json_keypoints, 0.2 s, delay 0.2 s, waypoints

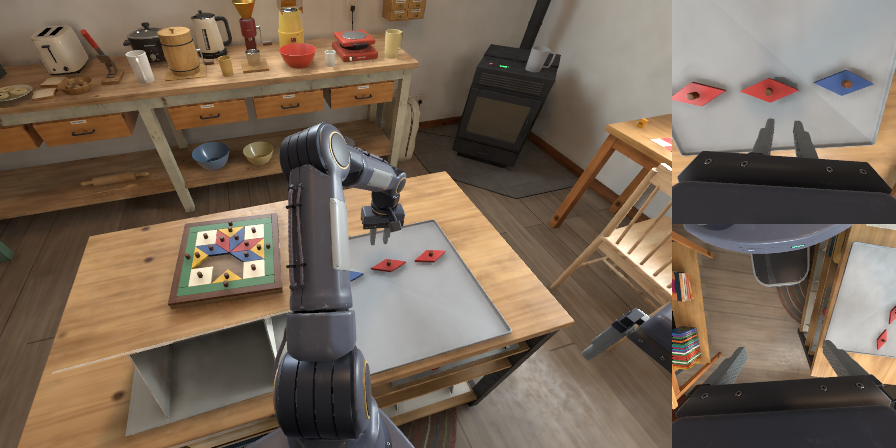R 378 2 398, 0 0 -100, 0 100 0, 110. L 415 558 93, 0 0 -100, -93 37 0, 27. Base. Head 62 46. Camera 10 72 802, 33 61 -72, 88 -47 0
{"right": {"points": [377.7, 2.2, 518.1, 377.6, -62.8, 398.2, 377.6, 67.2, 398.1]}, "left": {"points": [415.3, 558.1, 212.9, 392.8, 566.3, 92.9, 436.5, 549.1, 92.8]}, "base": [0.0, 0.0, 0.000], "head": [1.077, 0.802]}

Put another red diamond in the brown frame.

{"right": {"points": [377.5, 2.2, 518.2, 377.5, -62.8, 398.2, 377.5, 67.2, 398.2]}, "left": {"points": [502.8, 514.1, 210.9, 481.3, 522.7, 90.9, 524.6, 504.6, 91.0]}, "base": [-0.1, 0.1, 0.000], "head": [1.074, 0.803]}
